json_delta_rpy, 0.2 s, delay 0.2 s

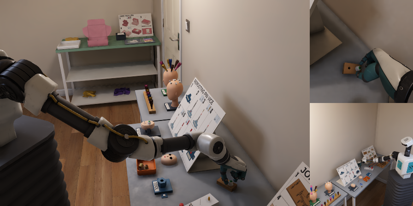R 395 -724 37, 0 0 -100, 72 -70 0, 13, tips 15 27 124, 15 66 125, 6 44 74, -10 41 65, -21 39 59. Base. Camera -492 -878 778, 80 42 -42, 45 -89 -4

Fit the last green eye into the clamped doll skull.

{"arm": {"position": {"x": 0.2, "y": 0.0, "z": -1.1}, "grip": 0.02, "thumb": {"thumb_x": 0.0, "thumb_y": -3.6, "thumb_z": 0.2}, "index": {"index_x": 0.0, "index_y": -2.0, "index_z": 0.1}}}
